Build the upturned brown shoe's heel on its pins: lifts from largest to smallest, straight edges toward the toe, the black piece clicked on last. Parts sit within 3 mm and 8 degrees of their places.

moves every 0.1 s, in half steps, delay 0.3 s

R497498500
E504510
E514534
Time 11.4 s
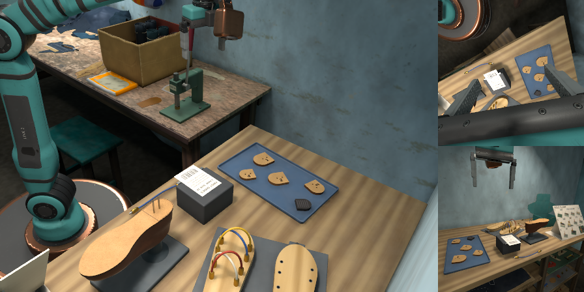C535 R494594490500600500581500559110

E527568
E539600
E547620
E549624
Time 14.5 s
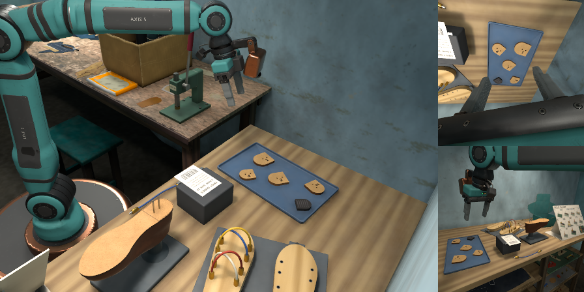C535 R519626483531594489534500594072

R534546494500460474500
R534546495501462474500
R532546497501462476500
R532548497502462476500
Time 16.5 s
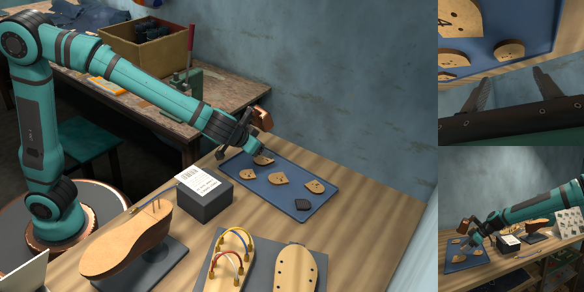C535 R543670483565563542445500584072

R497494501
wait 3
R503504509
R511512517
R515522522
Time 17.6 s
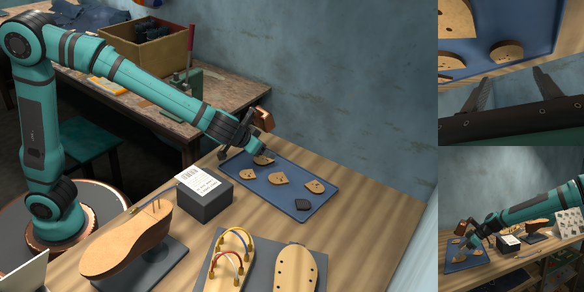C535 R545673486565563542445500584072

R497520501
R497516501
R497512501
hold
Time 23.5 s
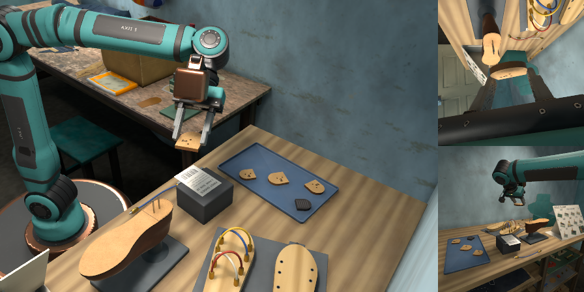C535 R486615412478564426596499471053

R452552451501532502500
R463560462500520500500
R475554478
R486542490
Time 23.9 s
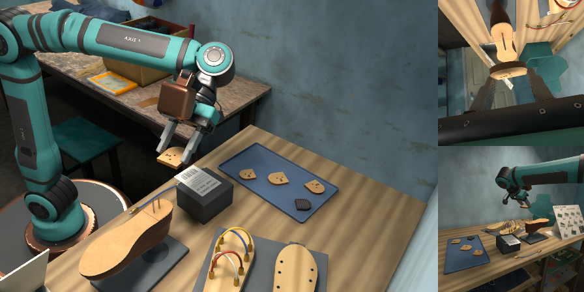C535 R477620402458564435584499446053

R493522498
hold
R498500501
hold
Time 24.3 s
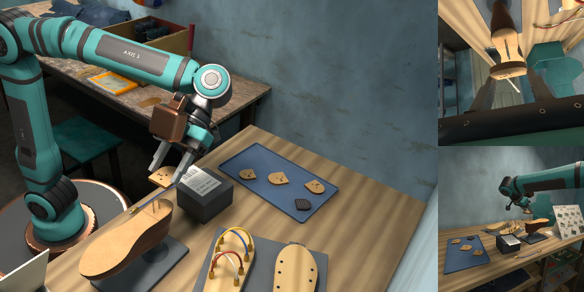C535 R474629398455563437581499441053

hold
R496498498
R494502495
R491504491
R490506493
R490506493
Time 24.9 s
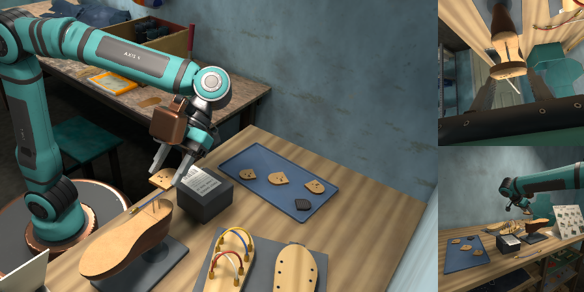C535 R474630398455563437581499441053

R490506493
R491506491
R491504491
R491504491
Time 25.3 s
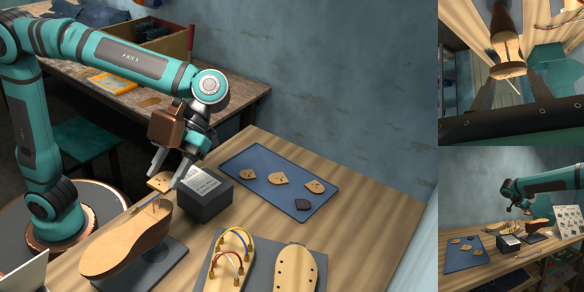C535 R473631397455563437581500441053

R490504490
R490506490
R490506490
R490506493
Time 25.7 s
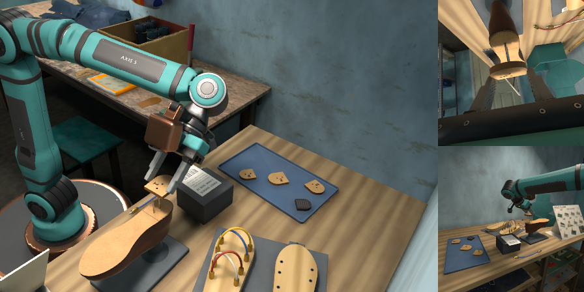C535 R472632395455563437581500441053

R490506493
R491506494
R494508495
R496510498
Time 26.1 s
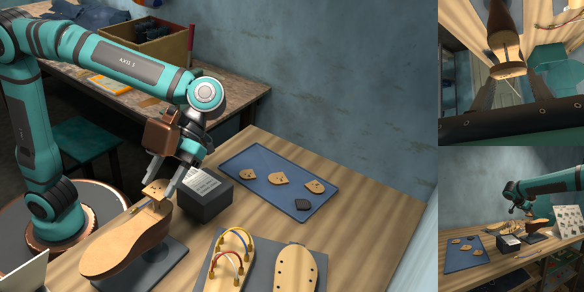C535 R470634393455563437581500441053

R497510500
R498510501
R498510501
R498512501
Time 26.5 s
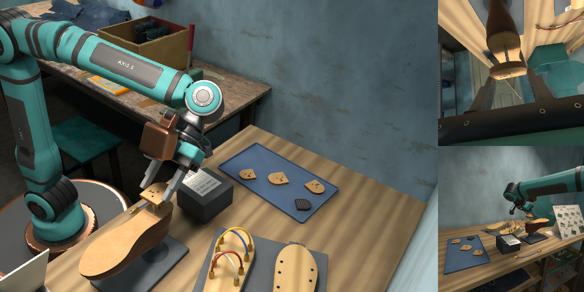C535 R469636392455563437581500441053

R497514500
R497514500
R498514501
R498512501
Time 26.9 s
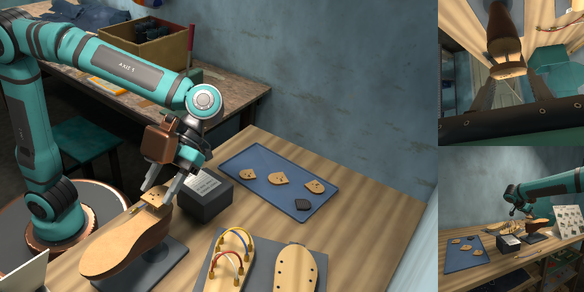C535 R469638392455563437581499441053

R498512501
R496512501
R496512501
R498512501
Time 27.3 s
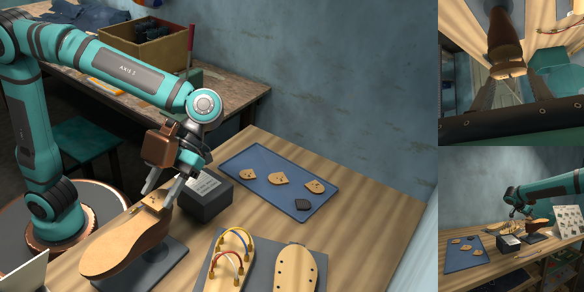C535 R470641392455563437581499441053

R498512501
R498514501
R497514500
R497514500
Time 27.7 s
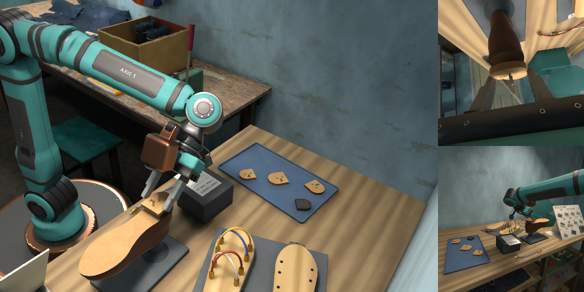C535 R469643392455563437581499441053

R498512501
R498512501
R498514501
R498518501
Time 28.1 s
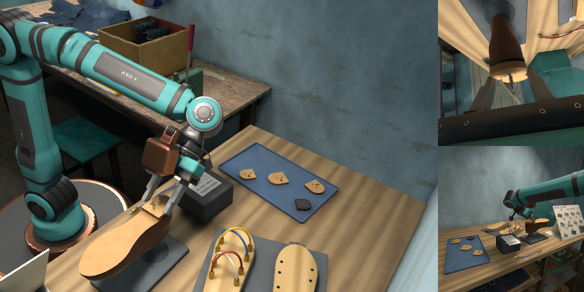C535 R469646392455563437581500441053

R498522501
R498498501502500499500
hold
hold
